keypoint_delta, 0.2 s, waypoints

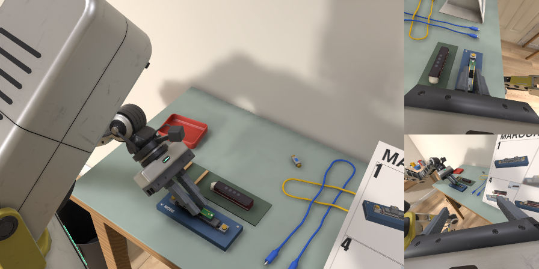R 148 560 204, -14 41 90, 99 0 15, 110. L -31 713 555, 63 61 -48, -61 0 -79, 14. Base. Camera 759, -2 69 73, 100 3 0

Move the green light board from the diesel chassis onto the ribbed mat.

L499490502504500504498500496 B500500500
